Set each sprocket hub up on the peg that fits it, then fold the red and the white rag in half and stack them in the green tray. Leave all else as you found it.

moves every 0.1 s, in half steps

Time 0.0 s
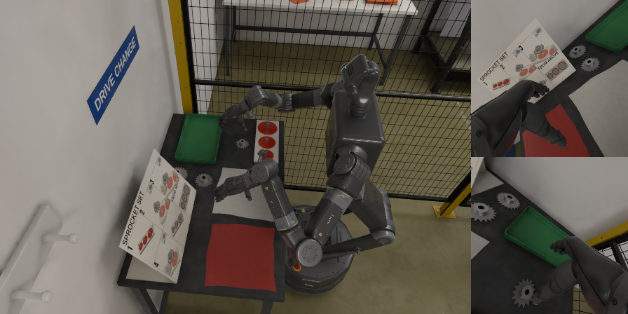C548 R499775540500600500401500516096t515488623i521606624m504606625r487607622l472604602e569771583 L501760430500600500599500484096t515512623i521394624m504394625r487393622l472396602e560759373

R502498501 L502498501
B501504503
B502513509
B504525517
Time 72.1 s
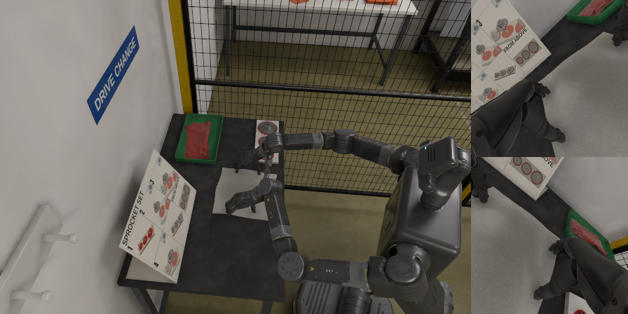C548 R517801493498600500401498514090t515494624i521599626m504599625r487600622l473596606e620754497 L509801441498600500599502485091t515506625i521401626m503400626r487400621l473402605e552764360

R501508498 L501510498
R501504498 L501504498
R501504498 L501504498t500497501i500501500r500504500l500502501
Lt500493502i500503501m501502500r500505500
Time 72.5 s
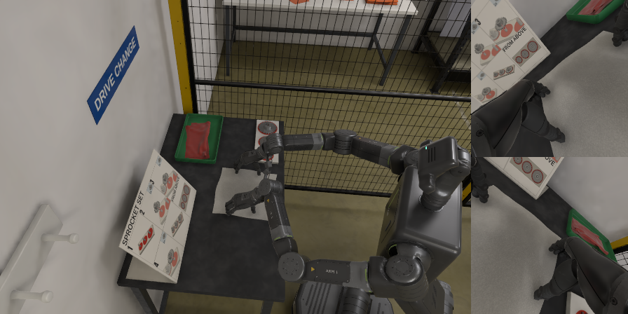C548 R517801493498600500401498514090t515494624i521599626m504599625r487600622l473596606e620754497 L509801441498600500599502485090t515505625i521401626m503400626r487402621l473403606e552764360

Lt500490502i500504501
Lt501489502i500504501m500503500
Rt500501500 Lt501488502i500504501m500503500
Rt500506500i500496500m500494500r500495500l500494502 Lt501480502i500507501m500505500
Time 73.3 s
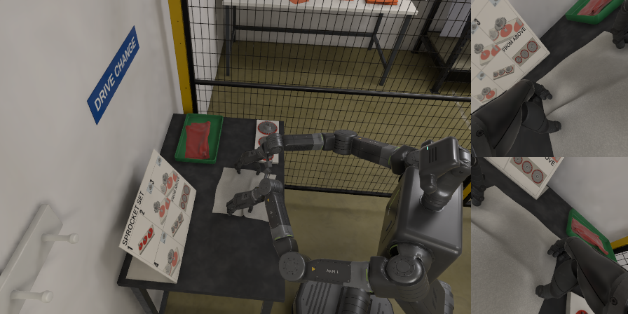C548 R517801493498600500401498514070t515502624i521586625m504588625r488586622l473580610e620754497 L510801441499600500599501485056t515484627i521417627m504410625r487406621l473405607e552764360

Rt500500501i500487500m500488500r500488500l499493499 Lt502484497i500505499m500505500r500505500l500504502
R501504498i500488500m500488500r500488500l500490500 L497504497t501486496i500506498m500506499r500506500l500505502
Ri500488500m500501500r500488500l500489500 Lt502475491i500520495m500521498r500510500l500509501
R504504499t501499500i500488500m500506500r500487500l500490500 Lr500514500l500514501
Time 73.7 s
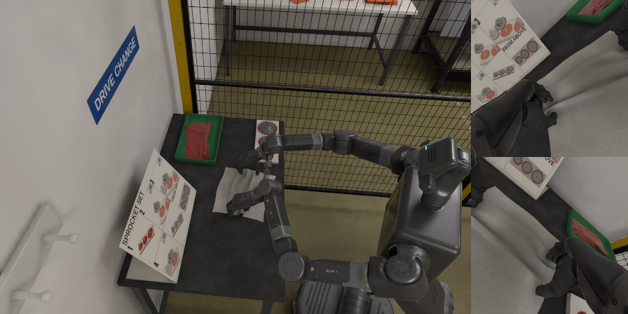C548 R517801493498600500401498514059t514501625i521571625m504580625r488571622l472569609e620754497 L509802441498600500599502485019t517461620i521432624m504423625r487415621l473414610e552764360

Rt501498500i500489500r500489500l500495500 Li500516496m500515498r500516500l500516500
R504502499t501510500i500498499m500494499r500501500l500505500 L503500497t501493498i500508499m500510499r500517500l500516500
R503502497t501521500i500496498m500489499 L501500498i500506499m500507499r500513500l500512500
Rt502531497i500492496m500486498l500505500 L500500498t500494499i499507499m500506500r500509500l500508500
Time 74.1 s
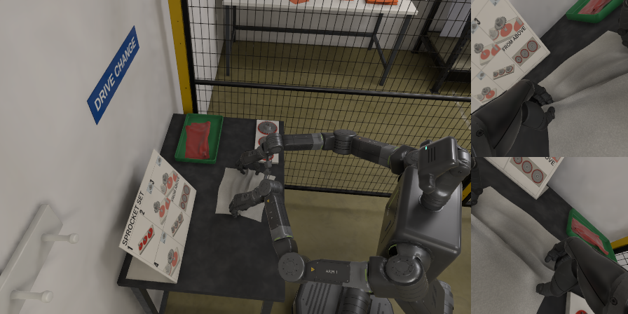C548 R517801493499600500401499514047t515507625i521563624m504576625r488569622l472571610e620754497 L509802441498600500599502485002t517454618i521440623m504437623r487435622l473433609e552764360

Rt502530497i500490497m500489499r500499500l500499500 L500502498t500492497i499508498m500505499r500506500l500505500
Rt502529494i499487497m500488498r500493500l500493500 Lt500491497i499509498m500505500r500504500l500504500
Rt501519494i499487498m500487499r500488500l500488500 L500504498i500510497m500505499r500504500l500504500
R500500498t501514495i499488498m500488499r500487499l501487500 Lr500503500l500503500
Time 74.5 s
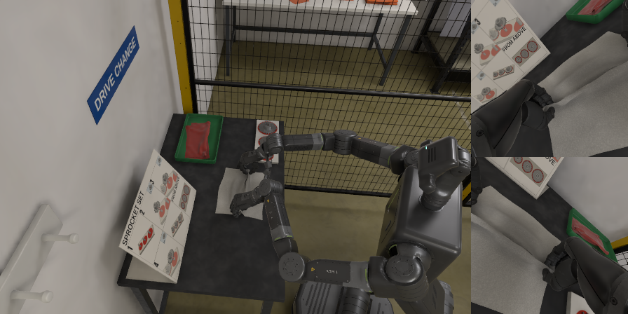C548 R517802493498600500401498514005t516536621i520552623m504561623r487560622l472562610e620754497 L509802441498600500599502485000t517454619i521440624m504440623r487440622l472438609e552764360

Ri500488497m501490499r500489499l501489500 Lt500493498i500509498r500503500l500503500
R502502500t501512496i500486496m501492499r500492500l501492499 Lt500496499i500508498m500502500
R502504500t501511496i499486496m500494499r500494500l500493499 L501504498t499498500i500507499r500502500l500502500
Rt500508498i498489497m500494500r500495500l500494500 L501504498t499500501i500505499r500502500l500502500
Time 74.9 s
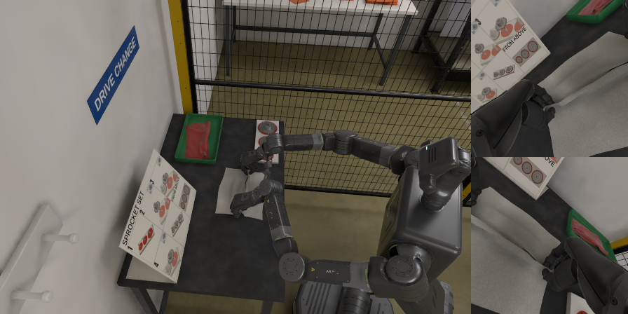C548 R517801493498600500401498514001t515534622i520548624m504554623r487550622l472551609e620754497 L509802441498600500599502485000t517455620i521441625m504441624r487443622l472441609e552764360

Rt500505499i498491497m500495500 Lt499503501i500504499m500501500
Rt501503500i501493498r500498500 L501504498t499504502i500503500m500501501r500502500l500502500
Rt500502500i501495498m500496500 Lt499505502i500501500m500500501
Rt500501501i501497499 Lt499505502
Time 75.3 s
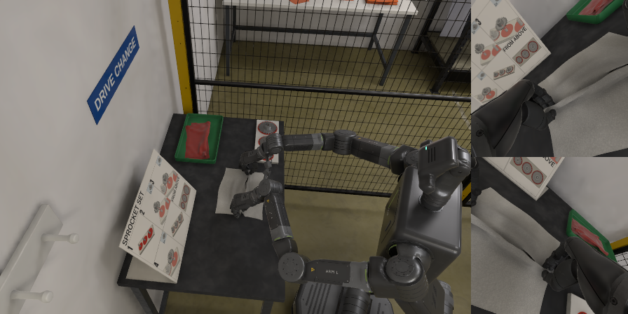C548 R517801493498600500401498514002t515531623i521546624m504552624r487547622l473548610e620754497 L509802441498600501599502485004t516460622i521442625m504442624r487445622l472443609e552764360

Rt500500501i500498499m500498500 Lr500501500l500501500
Rm500498500 L503502497t499503501
Ri499500500m500497500
Rt501500500 Lt500503501i500500501
Rm500498500
R506506501t500499500
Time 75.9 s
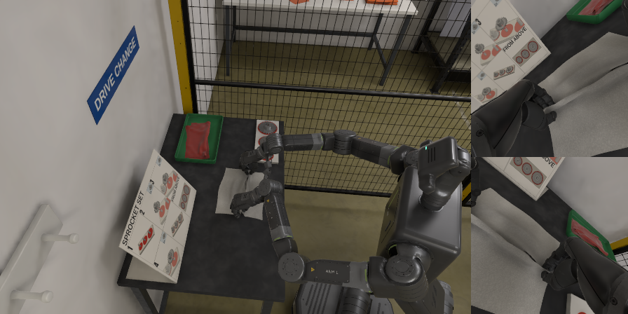C548 R517801493497600500401497514003t515530624i520546624m504551625r487547622l473548610e620754497 L509801441498600500599502485008t515464624i521442626m504441625r487446622l472444609e552764360

Ri501500500 Lr500501500l500501500
L502502500
Rt500504499i500499499m500497499 L502500500t500497499i500502499m500501500
Rt501508498i499496499m500496499 Lt501492498i500504499m500502500
R506502499t501508498 L502496500
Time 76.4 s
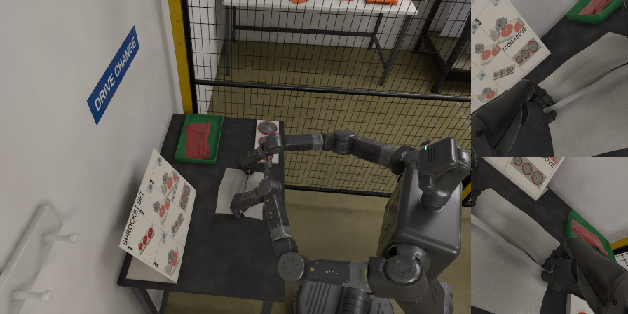C548 R516801493497600500401497514002t515531624i521545624m504551625r487547622l473548610e620754497 L509801441498600500599502485002t516460623i521443625m504442625r487447622l472445609e552764360

R506494499 L504488501i500504499
R505482497 L502476501t500496499i499504499m500502499r500501500l500501500
R503466497 L502462501m500503499
R501452498 L502452500
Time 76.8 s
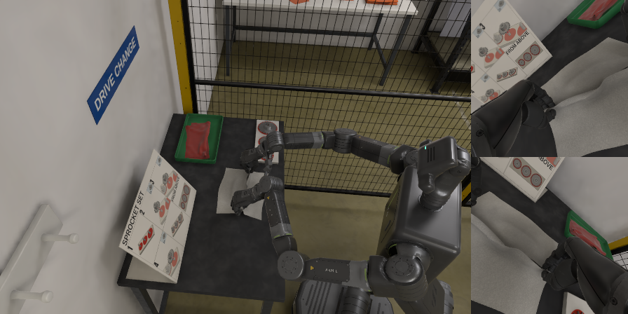C548 R517797493498600500401498514000t515531624i521546624m504548625r487547622l473548610e620753497 L509796442498600500599502485000t516459623i521444625m504444625r487447622l472446609e552763361

R500444498500500498500 L501446498500500498500r500501500
R500440498 L500442498t500495499l501501500
R499438496500500498500 L500438498500500498500
R498436499t501507498 L498436499i500505498r500501500
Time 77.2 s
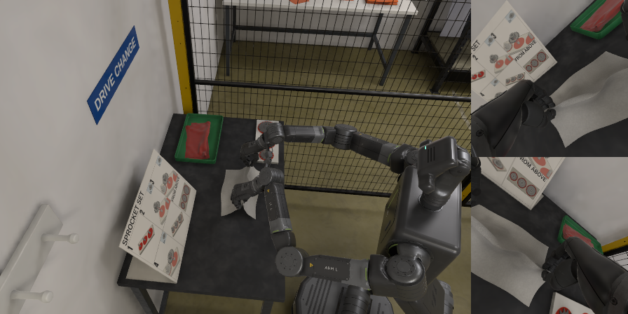C548 R517785493499600500401500514000t515531624i521546624m504548625r487547622l473548610e619748498 L509784442500600500599500485000t516459623i520444625m504444625r487448622l473446609e550758362

R493432497 L494434499t500495498m501502499l500501500
R484432500501500504500 L484434500501500506500e488460509
R470434503503500512500 L472434502503498512500e487458507
R462440503504500516500 L462440503502498516500
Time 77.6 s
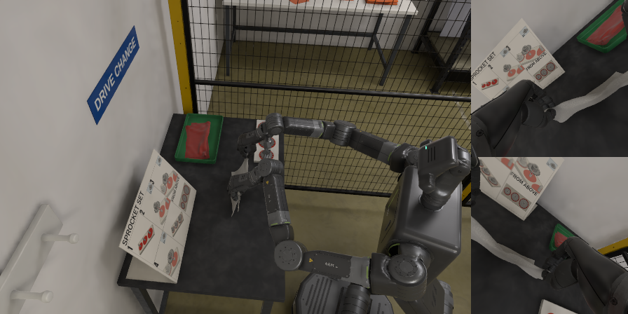C548 R512771493494600501401494514000t515532623i521546624m504548625r487547622l473548610e615742498 L504771442494600501599506486000t516459623i521444625m504444625r487449622l473447610e547750364

R464450502504500516500 L464450502502500516500
R474466502503502512500 L473466500503500514500
R487482499 L487484499502500508500
R498494499501500504500
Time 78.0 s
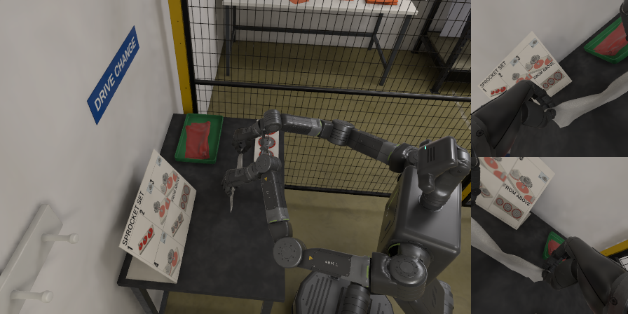C548 R507766494488599502402488515000t515532623i521546624m504548625r487547622l473548610e612739496 L499765443487599502598513486000t516459623i521444625m505444625r487449622l473447610e546746365

hold
hold
L501498498
hold
